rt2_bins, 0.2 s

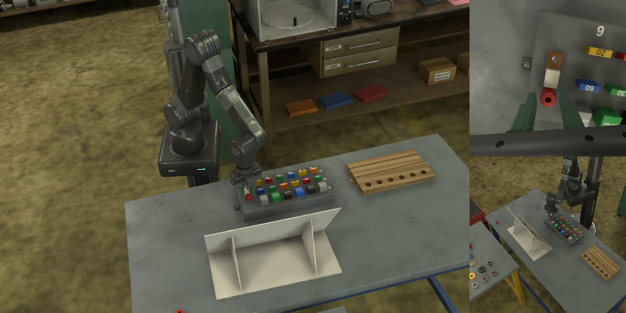R 451 263 83, 0 0 -100, -48 88 0, 30. Base. Camera 1804 365 1406, -76 -7 -64, -2 100 -9

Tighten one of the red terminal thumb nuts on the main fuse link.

0 128 128 128 128 128 128 254 128 128 128
